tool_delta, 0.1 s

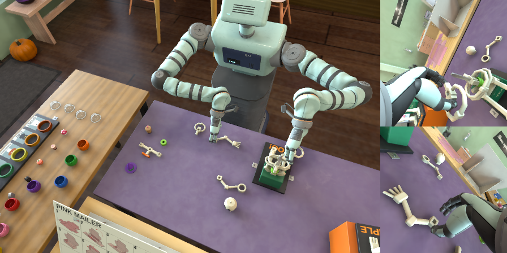R 49 1059 661, 0 100 0, -38 0 -93, 36, tips 13 15 105, 18 63 106, 4 63 105. L 315 865 453, 21 96 -17, 53 3 85, 42, tips 14 -14 105, 19 -65 106, 3 -71 105. Base. Camera 1098, -6 82 56, 100 7 0

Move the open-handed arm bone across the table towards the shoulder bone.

R500500500500500500499t500500500i500500500m500500500 L509486480497492487486t501493499i500508499m500500500 B500500500
